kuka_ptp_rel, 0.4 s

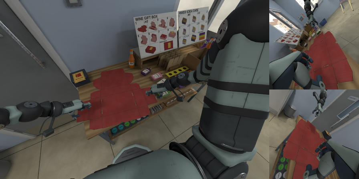R joints 149 8 -36 130 -59 -18 -78, 385 -215 907, 4 11 -99, 44 89 12, 28, tips 13 11 90, 13 68 91, 5 37 63, -9 34 55. L joints 145 70 40 132 36 -16 -86, 391 179 918, 4 -11 -99, -44 89 -12, 28, tips 13 -11 90, 13 -67 91, 5 -37 63, -8 -33 55. Torso joints 642. Base. Camera 125 -21 1369, 59 -17 -79, -28 -96 0

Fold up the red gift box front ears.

R: PTP_REL {A1 -8.62, A2 1.53, A3 6.24, A4 -1.97, A5 0.78, A6 0.44, A7 -10.77}
L: PTP_REL {A1 -8.33, A2 -0.96, A3 -4.55, A4 -3.64, A5 -6.01, A6 -3.69, A7 -17.39}
L: GRIP(28.2)
